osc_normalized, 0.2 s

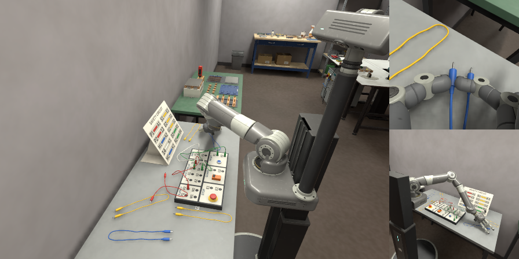R 396 -723 891, 25 -75 -61, -90 -41 15, 4, tips 0 -16 159, 30 110 169, 0 11 161, -30 110 169. Base. Camera 303 886 1844, 10 -85 -51, -99 -13 2

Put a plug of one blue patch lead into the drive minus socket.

[0.003, -0.001, 0.115, 0.000, 0.000, 0.000, 1.00, 0.000, -0.035, 0.034, 0.000, -0.022, 0.010, 0.000, 0.043, 0.054, 0.000, -0.029, 0.021, 0.000, 0.000, 0.000]
